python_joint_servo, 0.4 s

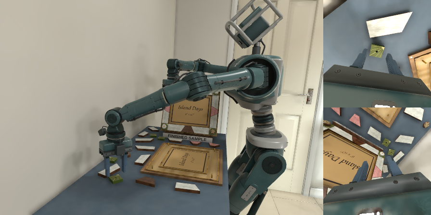R joints 97 28 -92 97 -83 91 -64, 457 -86 239, 0 0 -100, 73 68 0, 54. L joints 83 50 -114 49 -73 65 -43, 535 487 40, 0 0 -100, -64 -77 0, 54. Torso joints 427. Base. Camera 179 1204 430, 25 -95 -18, -97 -26 4
right.servo_j([1.700, 0.494, -1.597, 1.695, -1.454, 1.593, -1.124])
right.gripper.move(0.054)
left.servo_j([1.453, 0.867, -1.993, 0.857, -1.273, 1.140, -0.752])
left.gripper.move(0.054)
torso.move(0.427)
base.move(0.000, 0.000, 0.000)

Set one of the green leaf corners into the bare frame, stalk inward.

left.servo_j([1.408, 0.843, -1.982, 0.809, -1.259, 1.117, -0.778])
